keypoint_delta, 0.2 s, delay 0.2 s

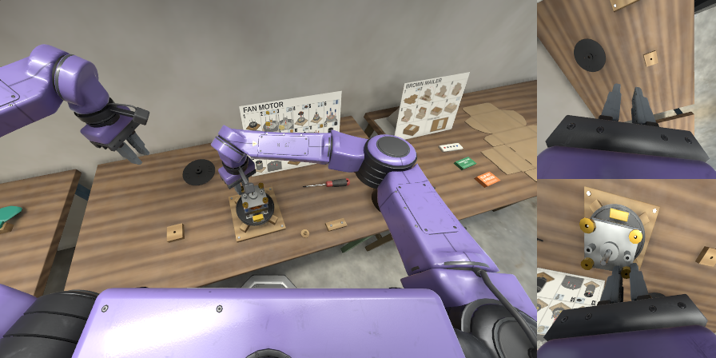R -89 543 312, 0 100 -1, -79 0 -62, 17. L -347 387 323, 1 100 0, -26 0 -97, 23. Base. Head 0 57. Camera 714, 0 84 54, 100 0 0

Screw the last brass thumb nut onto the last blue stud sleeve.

R500503500488500489514500510 B500500500 E500499
